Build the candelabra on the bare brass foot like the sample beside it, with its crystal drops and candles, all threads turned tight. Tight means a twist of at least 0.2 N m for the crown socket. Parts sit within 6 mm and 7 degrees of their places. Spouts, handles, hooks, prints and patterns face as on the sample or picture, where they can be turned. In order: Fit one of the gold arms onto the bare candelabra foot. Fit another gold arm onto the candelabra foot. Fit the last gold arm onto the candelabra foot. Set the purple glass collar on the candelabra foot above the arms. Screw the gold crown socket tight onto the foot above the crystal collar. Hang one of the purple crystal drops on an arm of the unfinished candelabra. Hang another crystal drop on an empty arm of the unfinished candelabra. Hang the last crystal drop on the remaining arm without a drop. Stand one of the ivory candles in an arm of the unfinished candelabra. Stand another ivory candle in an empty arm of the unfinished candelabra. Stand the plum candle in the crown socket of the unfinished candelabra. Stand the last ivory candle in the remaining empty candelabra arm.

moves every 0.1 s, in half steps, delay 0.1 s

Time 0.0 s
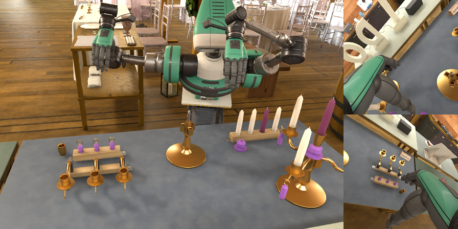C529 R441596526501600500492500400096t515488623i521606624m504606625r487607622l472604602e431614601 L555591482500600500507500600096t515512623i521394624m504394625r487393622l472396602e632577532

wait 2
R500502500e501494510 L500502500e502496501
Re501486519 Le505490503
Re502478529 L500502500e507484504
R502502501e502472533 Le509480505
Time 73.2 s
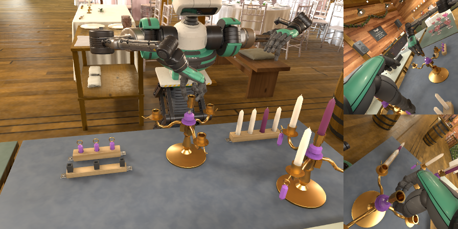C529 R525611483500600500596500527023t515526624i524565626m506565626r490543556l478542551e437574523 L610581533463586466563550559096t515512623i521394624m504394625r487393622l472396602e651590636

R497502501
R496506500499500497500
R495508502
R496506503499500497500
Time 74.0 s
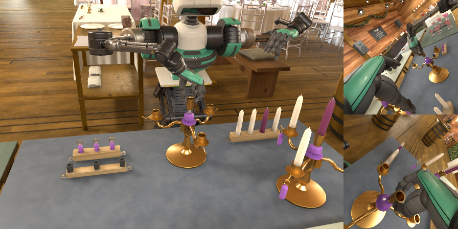C529 R524614483502600499596499527023t515526624i524565626m506565626r490543556l478542551e435575524 L610581533463586466563551559096t515512623i521394624m504394625r487393622l472396602e651590636

R500512500
R500512500
R499510502
R499510502
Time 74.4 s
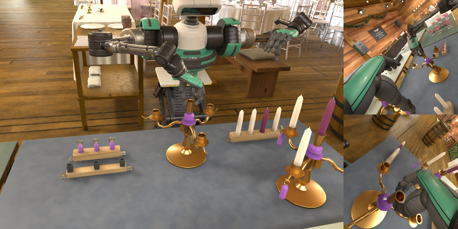C529 R524616483502600500596499527023t515526624i524565626m506565626r490543556l478542551e435576524 L610581533463586466563550559096t515512623i521394624m504394625r487393622l472396602e651590636

R500510500
R500498500
hold
hold
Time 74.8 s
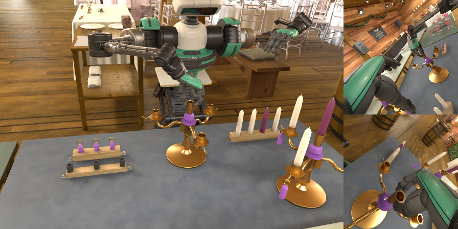C529 R524617483502600499596498526023t515526624i524564625m506565625r490543556l478542551e435577524 L610581533463586466563551559096t515512623i521394624m504394625r487393622l472396602e651590636

hold
hold
hold
R500500500500542500500
R500502500502584501500
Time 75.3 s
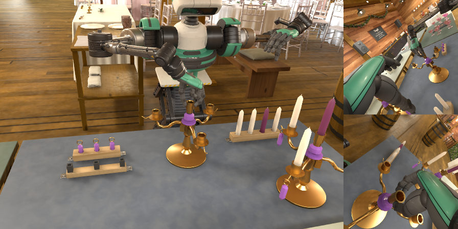C529 R524617483501600500597499524023t515526624i524564625m506565625r490543556l478542551e435577524 L610581533463586466563550559096t515512623i521394624m504394625r487393622l472396602e651590636

R499502502500598500500e456478537
R499502502500598500500
R500502500500596500500
R500502500500594500500
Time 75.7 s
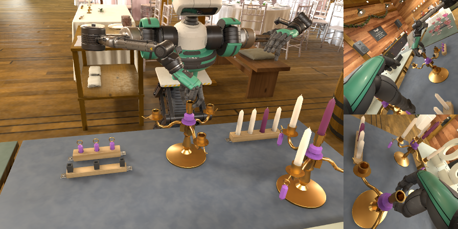C529 R524617483501600499589499455023t515527624i524564625m506565625r490543556l478542551e427573530 L610581533463586466563551559096t515512623i521394624m504394625r487393622l472396602e651590636

R500502500501596503500e521466491
R498504499501600503500
R498504499501602503500
R498504499501604503500e573460463
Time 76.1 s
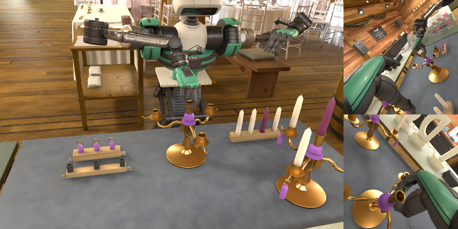C529 R524617483501600499539499408023t515527624i524564625m506565625r490543556l478542551e430567529 L610581533463586466563550559096t515512623i521394624m504394625r487393622l472396602e651590636

R497504498501604503500
R497502498500604504500
R497502498500604504500e597482465
R497504498501602503500e600472478
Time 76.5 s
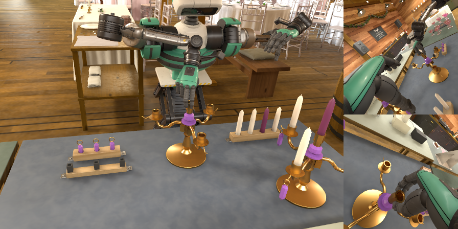C529 R524617483500600499465499406023t516526625i524564625m506564625r490543556l478542551e446560522 L610581533463586466563551559096t515512623i521394624m504394625r487393622l472396602e651590636

R497500498501574503500
R497496498501534503500e533486498
R495494497
hold
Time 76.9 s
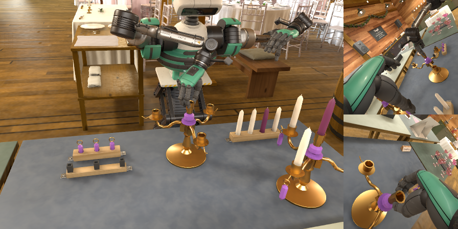C529 R524617483499600499430499429023t515525625i524564625m506564625r490543556l478542551e460556519 L611582533463586466563551559096t515512623i521394624m504394625r487393622l472396602e651590636

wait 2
R498498499t501515496i499494498m500495498
R498500499t500503500i500499500m500499500
R500502500501500498500t500499500i500501500m500501500
R499504502504492497500t500499500i500502500m500501500
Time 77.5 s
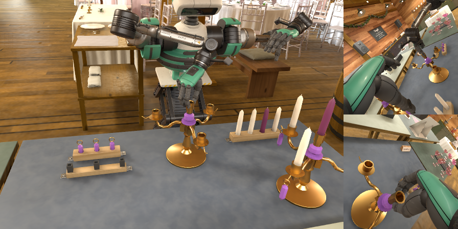C529 R524617483499600499430499429025t515524625i524564625m506564625r490543556l478542551e460556519 L610581533463586466563551559096t515512623i521394624m504394625r487393622l472396602e651590636

R499506502511456492500t500499500i500502500m500502500
R500504500518414489500t500498500i500503500m500503500e416516519
R499500497521392491500t500495500i500507500m500508500r500499502l500499501
R501498498522388494500t500497500i499508500r500497503l500500503e426528523
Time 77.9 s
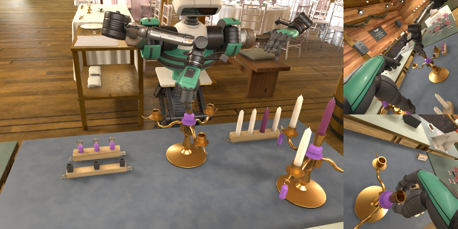C529 R524618483503600507455507411030t515522625i524567625m506567625r490543556l478542551e451558521 L610582533463586466563551559096t515512623i521394624m504394625r487393622l472396602e651590636

R504500497523388497500t500499499i500505500r500499505l500499503
R506500497522388501500m501501500r500499504l501498506
R506500497521390507500e496522495
R506498497519390511500r500500502l500500503
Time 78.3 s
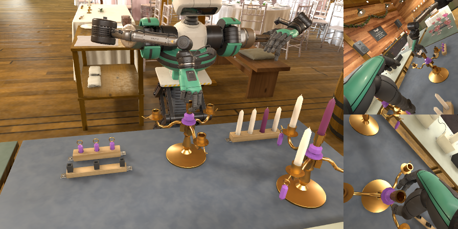C529 R524618483488597523542525413039t515520624i524574625m506573626r490541561l478540556e439564524 L610581533463586466563551559096t515512623i521394624m504394625r487393622l472396602e651590636

R508498502517388514500r500500502l500500502
R507500504512388516500r500500502e543510476
R504500505506388510500r500500502e536512481
R501500507501388503500r500500502
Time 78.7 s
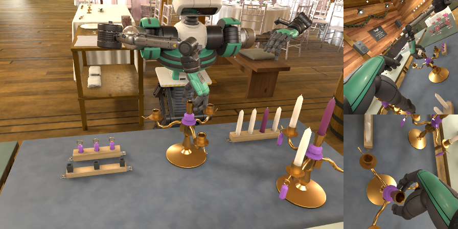C529 R525618483462592512587540472038t515520624i524574625m507573625r490541564l478539559e446567520 L610582533463586466563550559096t515512623i521394624m504394625r487393622l472396602e651590636

R498500508500388500500r500500502e520516488
R498498508500388500500e518510492
R496498507500388500500e518510492
R496502507500388500500e518510492
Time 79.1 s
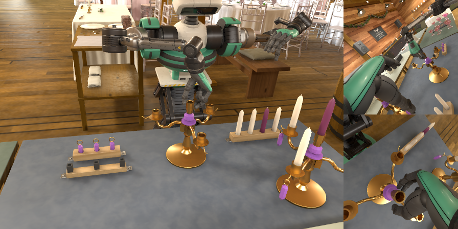C529 R525618483465591480580540545038t515520624i524574625m507573625r490541566l478539559e451570517 L610581533463586466563550559096t515512623i521394624m504394625r487393622l472396602e651590636

R494500503500390500500e515506494
R492498502500390500500
R492500502500388500500
R493498501501388498500e505502498
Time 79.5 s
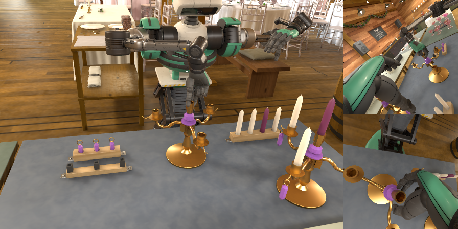C529 R524618484490591461522541589038t515520624i524574625m507573625r490541566l478539559e454572516 L610581533463586466563550559096t515512623i521394624m504394625r487393622l472396602e651590636

R493500501500388500500
R492500498500390500500
R493500496500390500500e500500500
R494498494500396500500e496492503
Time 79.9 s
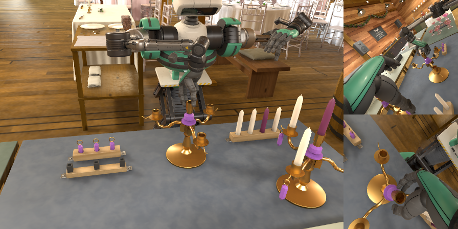C529 R524618484522591466451541577038t515520624i524574625m507573625r490541566l478539559e454573515 L610581533463586466563551559096t515512623i521394624m504394625r487393622l472396602e651590636

R497498496500434500500
R500500500502476501500
hold
R500500500500500500500
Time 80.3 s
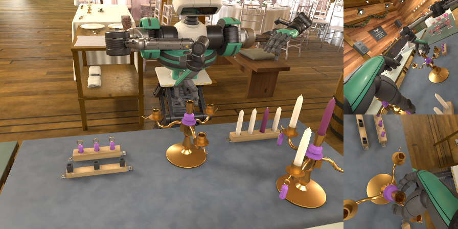C529 R524618484534591477425540552038t515520624i524574625m507573625r490541566l478539559e454572516 L610581533463586466563550559096t515512623i521394624m504394625r487393622l472396602e651590636

R500500500
Rt500502500i500497500m500497500
Rt500504500i500495500m500495500
R500500500497500501500i500495500m500495500
Rt500504500i500495500m500494500
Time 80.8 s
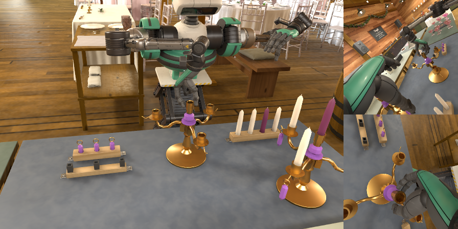C529 R524618483534591477425541552034t515522624i524571625m507571626r490541566l478539559e454573516 L610581533463586466563551559096t515512623i521394624m504394625r487393622l472396602e651590636

Rt499500500i499499500m500499499
Rt500507499i499496499m500496498r500500499
Rt501514497i499494498m499493497r500500497l501500497
Rt502518496i499491498m499491497
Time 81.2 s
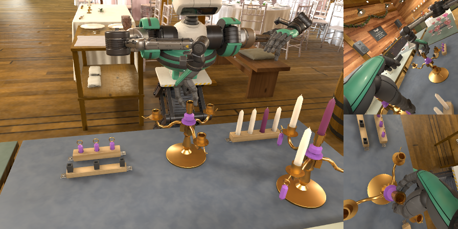C529 R524618483533591476425541552030t515524624i524568625m507569625r490541565l478539559e454572516 L610581533463586466563550559096t515512623i521394624m504394625r487393622l472396602e651590636

R502498501500508500500i499492498r500500497
R503500504500548500500t501514496m500490497r500500497l501501498
R506502506501592498500t501516496i499492498l501501498
R509502505499614497500t501517496i499491498m500489497r500500497l500500498e504504497
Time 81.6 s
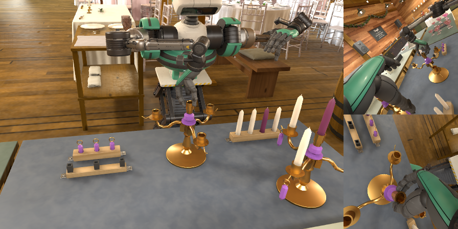C529 R524618483527591470439541568028t516525624i524567625m506569625r490541561l479540555e454573516 L610581533463586466563550559096t515512623i521394624m504394625r487393622l472396602e651590636

R510504503498618499500t500515496i499492498m500490497l500500498e500496500
R511506501498620499500t500517495m500489497r500501497l500500498e495498502
R510506499498620499500l500501498e492498502
R509506496498620499500m499490497r500501498e485494506
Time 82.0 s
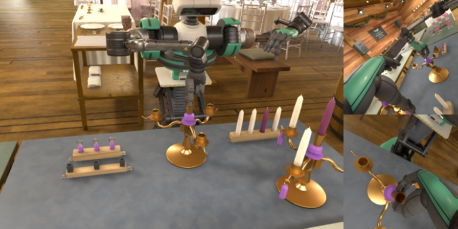C529 R524618484494591460512541591028t516524624i524567625m507568625r490541558l479540553e455573515 L610581533463586466563551559096t515512623i521394624m504394625r487393622l472396602e651590636

R508506493498620499500l500501499e483494506
R508506491498620499500t500519495r499501499l500501499e480496507
R506506490498618499500e479490509
R504504489497618501500
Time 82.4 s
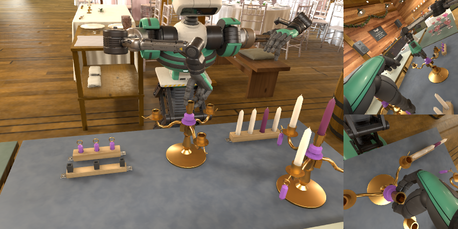C529 R525619484466592479577540549028t516524624i524566625m506567625r490542557l478542551e452572517 L610581534463586466563551559096t515512623i521394624m504394625r487393622l472396602e651590636

R501504487499620502500
R498506487499620502500e480484512
R495506488499620502500e484478512
R494506490499620502500e487478511
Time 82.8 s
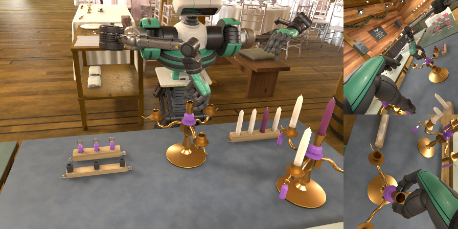C529 R525619483461592508590540482028t516524624i524566625m506567625r490542556l478542551e448569519 L610581533463586466563551559096t515512623i521394624m504394625r487393622l472396602e651590636

R491504491499620502500t499519495m500492498r500501499e492480509
R490506494499620502500e492480509
R489506496501618503500e499482506
R488506498503618504500e504480505
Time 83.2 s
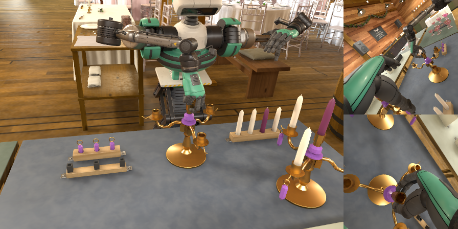C529 R525618483486592537535539415028t515524624i524566625m506568625r490543556l478542551e445564521 L610581533463586466563551559096t515512623i521394624m504394625r487393622l472396602e651590636

R487506499503620504500e512478502
R487506502503620504500
R488506505503620504500
R489506508501620503500e520486497
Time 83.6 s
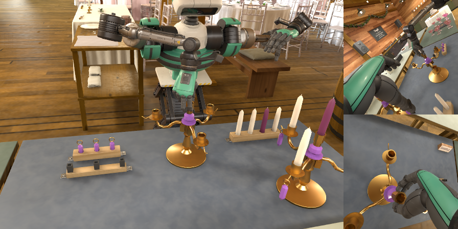C529 R525618482520592535458540419028t515524624i524566625m506568625r490543556l478542551e447560522 L610581533463586466563551559096t515512623i521394624m504394625r487393622l472396602e651590636

R490506510502620501500e523486497
R492506509503618502500e523488497
R494506510504610500500
R498506508502572501500
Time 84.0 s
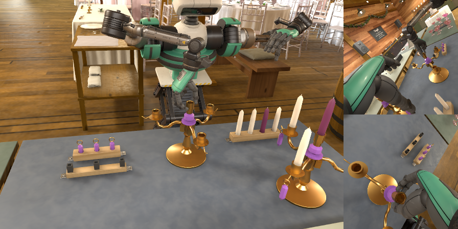C529 R524618483540591508411541479028t515524624i524566625m506568625r490543556l478542551e451557521 L610581533463586466563550559096t515512623i521394624m504394625r487393622l472396602e651590636

hold
R498506503503504499500
hold
Rt500515496i499496499m500494498
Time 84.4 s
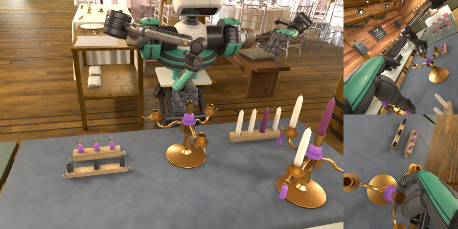C529 R524619483541591499409541500028t515524624i524566625m506568625r490543556l478542551e453557521 L610581533463586466563551559096t515512623i521394624m504394625r487393622l472396602e651590636

R499502502500498500500t500505499i500499500m500498500
R500498500t500499500i500501500m500501500
Rt500499500i500501500m500502500
R501498503501490498500t500499500i500502500m500502500
R503498499501450498500t500498500i500502500m500502500
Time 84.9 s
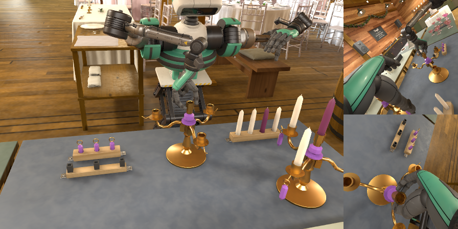C529 R524618483540591500409540499031t515522624i524567625m506569625r490543556l478542551e453557521 L610581533463586466563550559096t515512623i521394624m504394625r487393622l472396602e651590636

R503498495501408498500t500497500i500503500m500503500e482506504
R502500492500386500500t500498500m500502500
R504498493500382500500e479508504
R506500497500380500500i500502500r500498504l501498502e479510504
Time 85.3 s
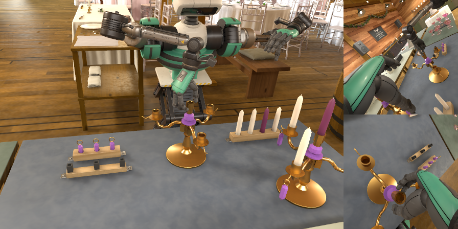C529 R524618483532591525429541443037t515520624i524571625m506572625r490543556l478542551e450558521 L610581533463586466563551559096t515512623i521394624m504394625r487393622l472396602e651590636

R508500498500380500500m500501500r500499504l500499503
R508500498500380500500r500498507l501498506
R507498499498380499500t500501500i499501500l500500504e487518499
R508500502498380499500r500500503l500500502
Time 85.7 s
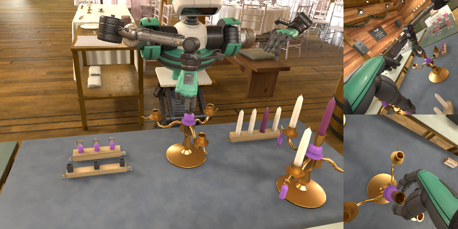C529 R525618482501591541498541409038t515520624i524572625m506573625r490541562l479540556e447562521 L610581533463586466563551559096t515512623i521394624m504394625r487393622l472396602e651590636

R507498504500382500500r500500502l500500502e496520495
R506498506501382498500r500500502e501518494
R505500507501380498500e507516492
R503500506500380500500r500500502l501500501e513520489
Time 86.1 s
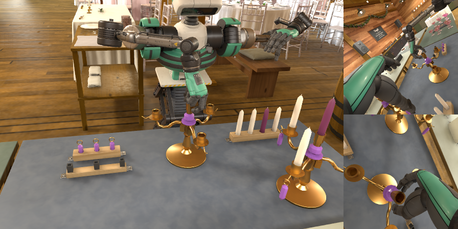C529 R525618483470591527568541439038t515521624i523573625m506573625r490541565l478540558e446565520 L610581533463586466563551559096t515512623i521394624m504394625r487393622l472396602e651590636

R502500508500380500500
R501500507500382500500e515518490
R500500509500382500500l500499501
R498498508500380500500
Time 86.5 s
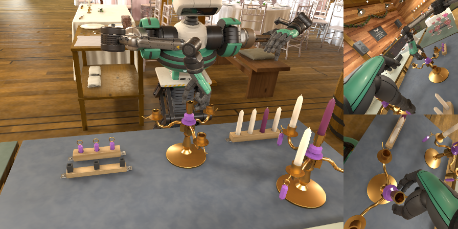C529 R525618483459591494590541513038t515521624i523573625m506573625r490541566l479540559e449569518 L610582533463586466563550559096t515512623i521394624m504394625r487393622l472396602e651590636

R496498507501380498500e518510492
R493500505500380500500e517504494
R491500504500380500500e517504494
R491500504502382501500e515508494
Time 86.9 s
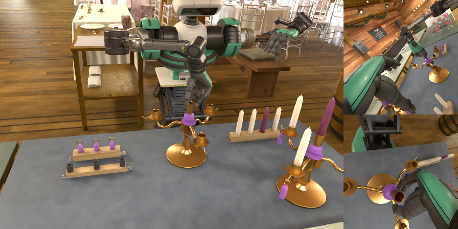C529 R525618484479591464548541578038t515521624i523573625m506573625r490540566l479539560e453572516 L610581533463586466563550559096t515512623i521394624m504394625r487393622l472396602e651590636

R493498501500382500500e511502497
R491500500500380500500
R492500498500380500500
R493500496500382500500e500498500
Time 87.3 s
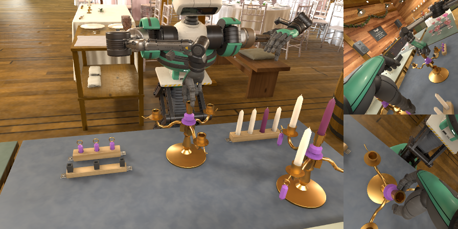C529 R524618484514591461471541586038t515521624i523573625m506573625r490540566l479539560e455573515 L610581533463586466563551559096t515512623i521394624m504394625r487393622l472396602e651590636

R494500494499390502500e497496501
R497498496501430503500e496494503
R500500500502472501500
hold
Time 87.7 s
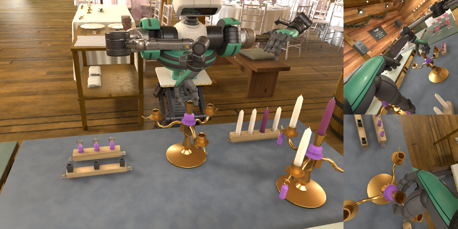C529 R524618483533591477425541552038t515521624i523573625m506573625r490540566l479539560e454573516 L610581533463586466563551559096t515512623i521394624m504394625r487393622l472396602e651590636

hold
Rt500503500i500498500m500498500
R500500500499502502500t500505500i500496500m500496500
Rm500496500
Rt500504500i500496500m500496500
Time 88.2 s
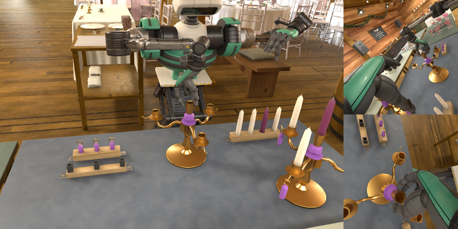C529 R524618483533591477425541552033t515523624i523571625m506572625r490540566l479539560e454573516 L610581533463586466563550559096t515512623i521394624m504394625r487393622l472396602e651590636

Rt500502500i500499500m500499500
Rt501509498i500497499m500496499r500500498l500501498
Rt501516495i499493498m500493497r500500497l501500497
R500500500500508500500t502518495i499492498m500492497l501501497
R501500503500548500500t501517495i499491498m500491497r500500497l501501497
R504502505498592499500r500500497
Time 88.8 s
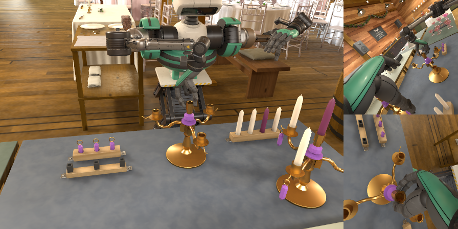C529 R524618483532592476426540554028t515526624i523569625m506570625r490540564l479539557e455573516 L610581533463586466563551559096t515512623i521394624m504394625r487393622l472396602e651590636

R506504506498616499500r500500497l500500498e500500500
R510504503499620497500r500500497l500500498
R511506501499620497500
R510506499498618499500i499493499r500501497l500501498e489500503
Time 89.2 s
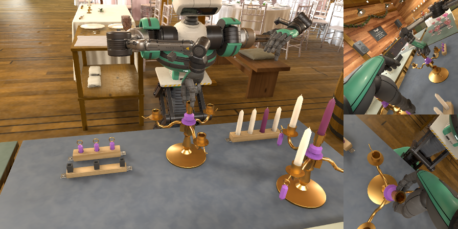C529 R524618484507591460483541590028t515526624i524568625m506569624r490540560l479540554e455573515 L610581533463586466563550559096t515512623i521394624m504394625r487393622l472396602e651590636

R509506496498618499500e485494506
R509506496498620499500e483494506
R508506493498620499500t501519495r500501498l500501498e483492506
R507506492498620499500e480494507
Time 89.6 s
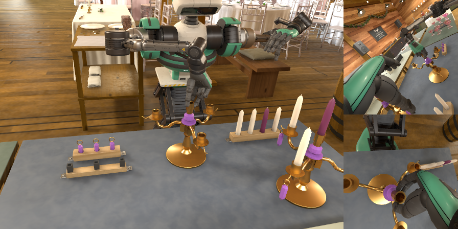C529 R525619484474591469558541571028t515525624i524567625m506568624r490541558l478541552e453572516 L610581533463586466563551559096t515512623i521394624m504394625r487393622l472396602e651590636

R503506490497618501500e475488511
R501504489497618501500i499495499m500494499r499501499e477482512
R499506490497620501500e480482512
R499506490499620502500e485484510
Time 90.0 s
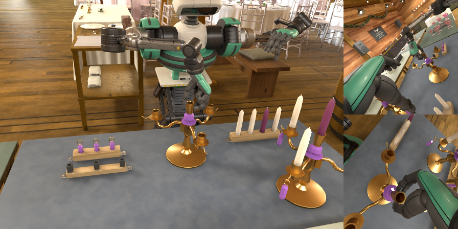C529 R525619483459591499591541501028t515524624i524567625m506568624r490542556l478542551e449569518 L610581533463586466563551559096t515512623i521394624m504394625r487393622l472396602e651590636

R496506491499620502500e488482509
R493506492499620502500e490480510
R492506493499620502500e492480509
R491506495499618502500e502480505
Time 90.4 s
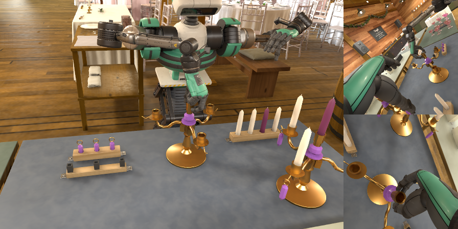C529 R525619483474592531560540431028t514524624i524567625m506568625r490543556l478542551e446566520 L610581533463586466563551559096t515512623i521394624m504394625r487393622l472396602e651590636

R490506497501618503500e504480505
R489506499501620503500e512478502
R490508501501620503500t504520495m500493498e514486499
R491506504501620503500e520486497
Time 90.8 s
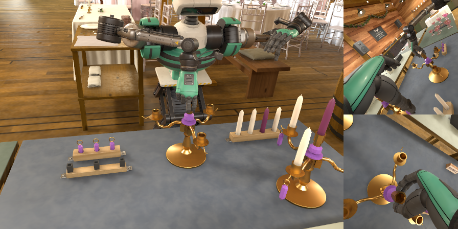C529 R525619483507592539486540409028t514524624i524567625m506568625r490543556l478542551e446561521 L610581533463586466563551559096t515512623i521394624m504394625r487393622l472396602e651590636

R492506507502620501500e520486497
R493506508502620501500e523486497
R496506507502620501500e524494493
R496506507502610501500e522496494
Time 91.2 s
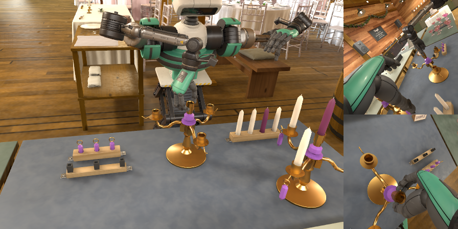C529 R524619483536591519422540453028t515525624i524567625m506568625r490543556l478542551e450558521 L610581533463586466563551559096t515512623i521394624m504394625r487393622l472396602e651590636

R497506505502570501500e516498495
R499506502502528501500
hold
hold
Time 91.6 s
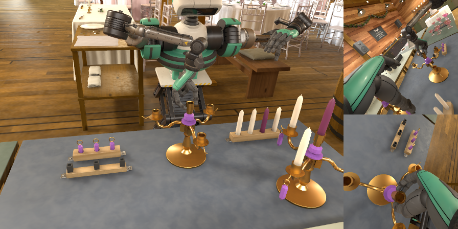C529 R524619483540592499408540500028t515525624i524567625m506569625r490543556l478542551e453557520 L610582533463586466563551559096t515512623i521394624m504394625r487393622l472396602e651590636

R500502500500500500500t502514497i499495499m500495499
R500498500t501505499i500498499m500498499
Rt500499500i500501500m500501500
R498500499503492499500t500499500i500501500m500501500
